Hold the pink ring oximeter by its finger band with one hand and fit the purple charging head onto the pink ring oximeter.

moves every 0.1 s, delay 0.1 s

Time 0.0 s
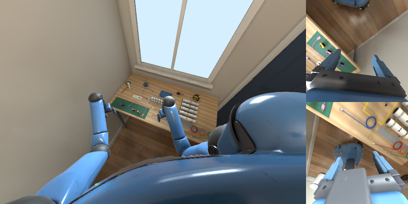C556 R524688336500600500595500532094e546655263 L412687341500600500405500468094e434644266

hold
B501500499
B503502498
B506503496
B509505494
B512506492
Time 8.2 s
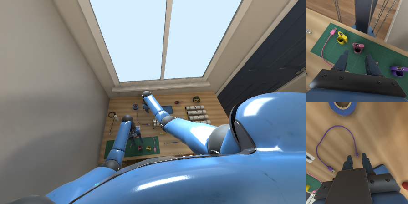C556 R488719372500600500540500592031e524639304 L472718294531579447409510461051e448652248

hold
R500500500
hold
hold
hold
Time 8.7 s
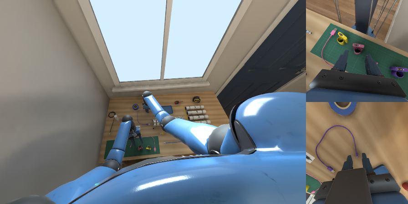C556 R488719372500600500540500592031e524639304 L472718294531579447409510461051e448652248

hold
hold
R500502500500501500495 L500502499497500500497
R499506500500502500492 L501504497492501500494
R499509500500502500500 L502505496489501500500
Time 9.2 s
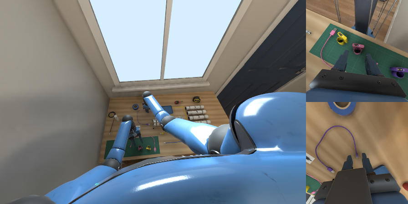C556 R488720372500600500541500591031e524639304 L472719294531578445409509461051e448651250

R499510500500502499500 L503506495488502500491
R499509500 L503507494488502499500
R499508500500501500500 L503507493489501499500
R500506499 L502505493492501500500
R500504499 L502504495496501500500
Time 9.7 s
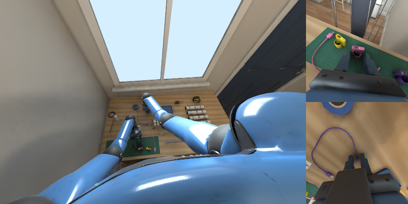C556 R488725372501600500544500590023e522637306 L474723290530562428407501462042e449646263

L501502497
R500500500
hold
R501500500500500500477 L500500500500500500475
hold
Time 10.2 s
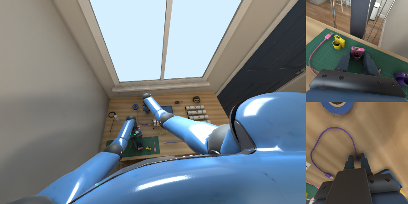C556 R488726372500600500544500590023e522636307 L474724289530560426407500463042e450645266

R500500500
hold
hold
hold
hold
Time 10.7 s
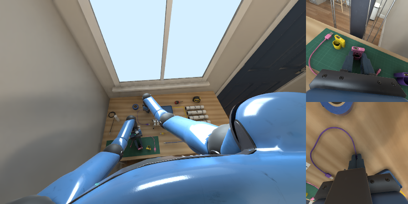C556 R488726372500600500544500590005e522636307 L474724289530560426407500463025e450645266

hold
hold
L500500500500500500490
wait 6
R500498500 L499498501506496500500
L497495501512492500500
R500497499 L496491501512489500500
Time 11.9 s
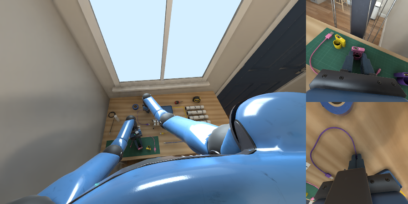C556 R488726372500600500544500590005e522637307 L474723290531563429408502461025e449647262

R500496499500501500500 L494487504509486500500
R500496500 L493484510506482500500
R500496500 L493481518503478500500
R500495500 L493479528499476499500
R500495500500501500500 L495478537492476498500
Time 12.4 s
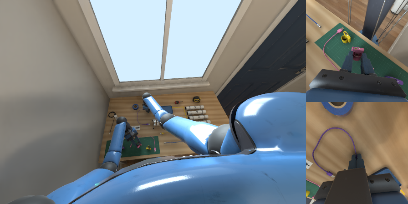C556 R488724372500600500544500590005e522637306 L470716295549573453424509435026e445653246

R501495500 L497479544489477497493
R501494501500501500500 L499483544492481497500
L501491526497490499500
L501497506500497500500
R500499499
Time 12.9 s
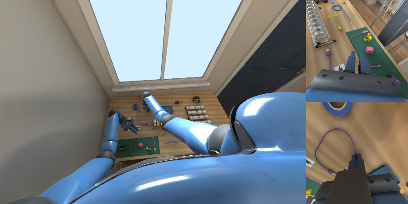C556 R488721372500600500546500589005e523638305 L469706315567565465453501412016e441648258

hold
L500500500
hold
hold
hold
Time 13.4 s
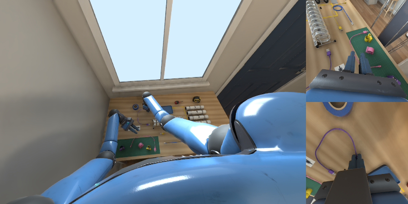C556 R488721372500600500546500589005e523638305 L469706315567566466453502412017e441648258

L501500496504501505504
L503500491508501511510
L504501487512501516500
L505501484515502519508
L505501482516503521500
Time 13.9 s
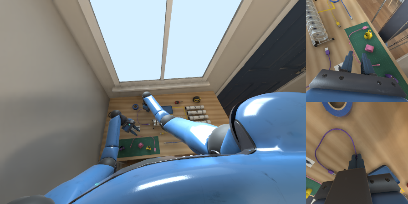C556 R488721372500600500546500589005e523638305 L470707311556579473451504413027e444652248

L505502483516503523506
L505504483516503524500
L505505483515504523505
L504506483515504523500
L504506484515503524503
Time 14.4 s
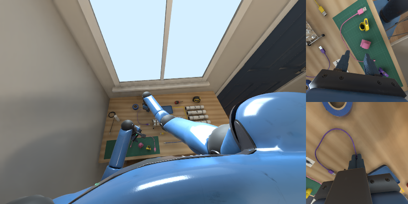C556 R488721372500600500546500589005e523638305 L472708303519598496444507417044e446655225

L504508484514503524500
L504510486513503522500
L503510490511503518500
L502508493508502513500
L501505496504501507500
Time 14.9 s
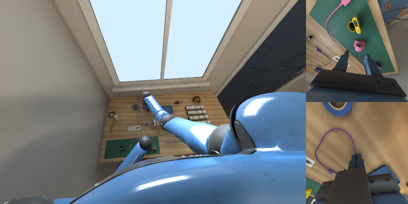C556 R488721372500600500546500589005e523638305 L475713294473593524437502423047e441655218

hold
hold
hold
hold
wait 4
L500505499499500500497
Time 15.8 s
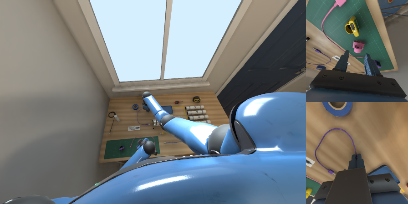C556 R488721372500600500546500589005e523638305 L475714293467590528436500423047e440655218

L499510498499501500500
L499513498
L500515498
L500512499
L500508500500501499500
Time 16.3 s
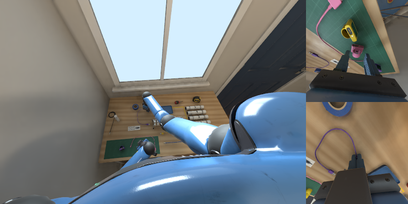C556 R488721372500600500546500589005e523638305 L475720292467591527435499424044e440655218

L500504500
hold
L500500500500500500497
L500500500500500500473
hold
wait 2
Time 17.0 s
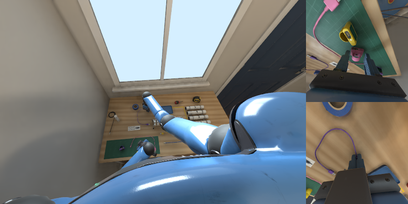C556 R488721372500600500546500589005e523638305 L475722292468591527435500424044e440655218

hold
hold
hold
hold
R500499500 L499494501501499499500
R500498500 L498487503502497498500
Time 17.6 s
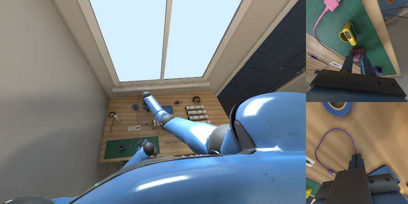C556 R488721372500600500546500589005e523638305 L475722292469591527435500424025e440655218

L497482508504495494500
R500498499 L496479513507492491500
R500497499 L494478517509489487500
R500497500 L493481520511486483500
R500497500 L492484524512484480500
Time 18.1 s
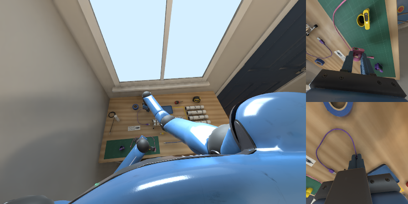C556 R488720372500600500546500589005e523639304 L473712298478592533446517418025e438654214

R500496500 L492487525511483479500
R500496500 L495490526510483478500
R500496500 L497492528510483476500
R500496500500501500500 L499493530508483476500
R500496500 L501495531507484475500
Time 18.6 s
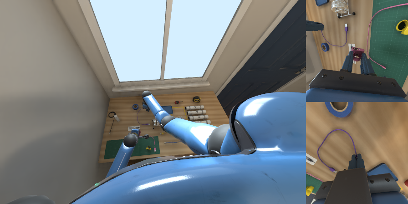C556 R488718372500600500546500589005e524639304 L469705314506587549494550413025e440654209

R501496500 L503497532506485474500
R501496500 L505498534505485474500
R500495500500501500500 L508500535504486474500
R500495500 L511502536503487473500
R500495501500502500500 L513504537502487472500
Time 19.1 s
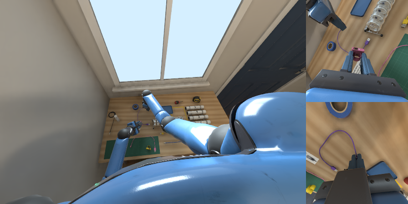C556 R488716372500600500547500588005e524640303 L472704333530572562544548424025e444655216

R500495501500502500500 L515506538501488472500
R500495501500502500500 L520510538500490472500
R500496501500503500500 L523515538499491472500
R500497501500504500500 L522520532499493477500
R500498501500504500500 L520523525499496482500
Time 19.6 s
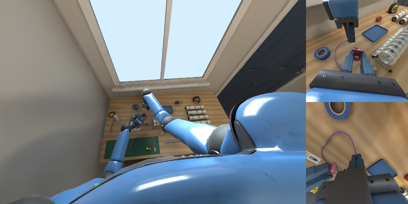C556 R488713373500600500552500586005e524640303 L482710354549550571576515437025e446654235

R499499500500504500500 L515525517499498488500
R498500498500504500500 L509525510499499493500
R495503493500504500500 L505521503
R492506487500504500500 L503514500499500499500
R492506487 L502507500
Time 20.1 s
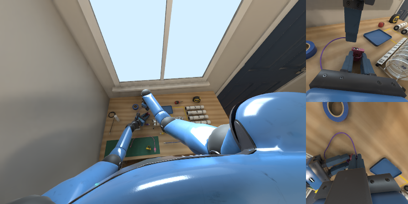C556 R486714371500600500558500581005e524640302 L487723361554543573580501440025e449650254

R494505490500501501500 L501502500500500500500
R497503494
hold
hold
hold
hold
